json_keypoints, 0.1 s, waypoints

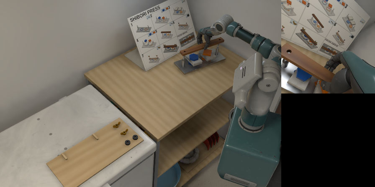R 359 -713 114, 2 0 -100, 76 -65 2, 26, tips 14 26 124, 23 67 125, 6 68 125, -10 43 56, -22 42 51. Base. Camera 117 753 1179, 27 -66 -70, -92 -38 0
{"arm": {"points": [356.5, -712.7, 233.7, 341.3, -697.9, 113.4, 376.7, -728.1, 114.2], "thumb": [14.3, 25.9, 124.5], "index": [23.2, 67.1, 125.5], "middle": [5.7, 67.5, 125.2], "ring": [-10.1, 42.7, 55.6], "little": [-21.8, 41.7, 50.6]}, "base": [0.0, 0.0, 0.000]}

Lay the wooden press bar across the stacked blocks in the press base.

{"arm": {"points": [355.7, -710.8, 227.7, 346.3, -701.0, 107.5, 370.2, -721.4, 108.1], "thumb": [16.0, 49.9, 117.4], "index": [22.3, 54.7, 121.7], "middle": [5.8, 57.3, 121.3], "ring": [-10.2, 43.0, 55.3], "little": [-21.3, 41.6, 51.1]}, "base": [0.1, 0.0, -0.001]}
